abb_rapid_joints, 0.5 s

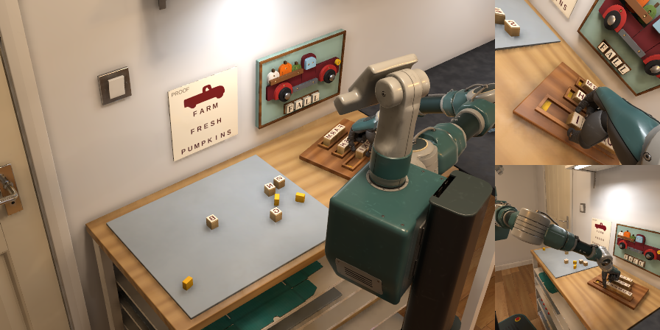R joints 78 100 -106 85 117 -28 -33, 387 -593 44, -1 0 -100, 100 1 -1, 22, tips 14 22 124, 15 72 125, 6 44 68, -10 41 59, -22 40 53. Torso joints 686. Base. Camera -325 937 1220, 48 -64 -60, -80 -61 0
MoveAbsJ [77.7,100.4,-106.0,85.2,116.7,-28.5,-33.3], vmax, fine, tool0;
g_MoveTo 21.6;
Set_thumb [14.3,21.5,123.9];
Set_index [14.9,72.0,125.1];
Set_middle [6.4,44.2,67.8];
Set_ring [-9.7,41.1,59.4];
Set_little [-21.9,39.9,53.5];
Set_torso [685.7];
Set_base [0.0,0.0,0.0];

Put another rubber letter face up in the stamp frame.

MoveAbsJ [73.5,102.8,-95.6,95.5,97.7,-31.4,-9.7], vmax, fine, tool0;
g_MoveTo 19.8;
Set_thumb [15.3,22.4,123.9];
Set_index [15.1,71.0,125.1];
Set_middle [6.4,43.9,74.2];
Set_ring [-9.8,40.0,65.7];
Set_little [-21.0,39.1,59.3];
Set_base [0.1,0.0,0.0];
